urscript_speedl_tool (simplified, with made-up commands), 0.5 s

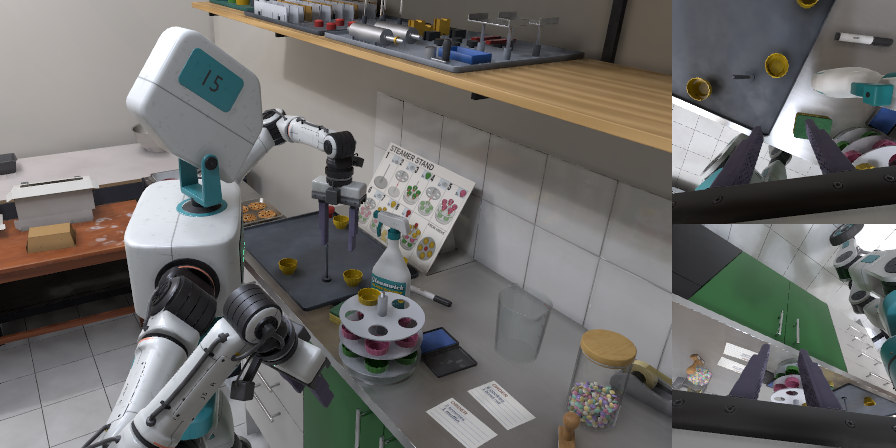R -26 666 751, 29 86 41, -81 -1 59, 44. L 18 694 1332, 1 100 -1, 90 -1 -43, 65. Base. Camera 878, 1 43 90, 100 -2 0

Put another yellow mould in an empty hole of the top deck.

right: speedl(in_tool([0.000, 0.000, 0.000, 0.00, 0.00, 0.00]), a=5)
right: rq_move(168)
left: speedl(in_tool([0.199, -0.133, 0.026, 0.00, 0.00, 0.00]), a=5)
left: rq_move(125)
set_base([0.000, 0.000, 0.000])
